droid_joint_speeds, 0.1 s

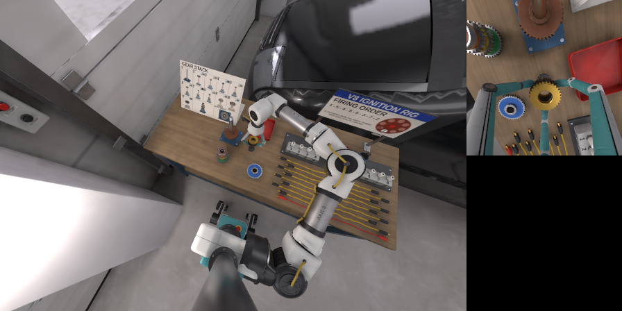R joints 121 13 -112 78 -66 79 -75, 587 55 97, 0 0 -100, 69 -73 0, 49, tips 0 -30 198, 27 16 199, -27 17 199. Torso joints 229. Camera 171 15 925, 33 13 -93, 35 -94 0

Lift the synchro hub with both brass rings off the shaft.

[-0.19, 0.00, -0.07, 0.03, -0.16, -0.17, 0.05, 0.80, 0.000, 0.000, 0.000, 0.000, 0.000, 0.000, -0.004, -0.012, 0.000, 0.000]
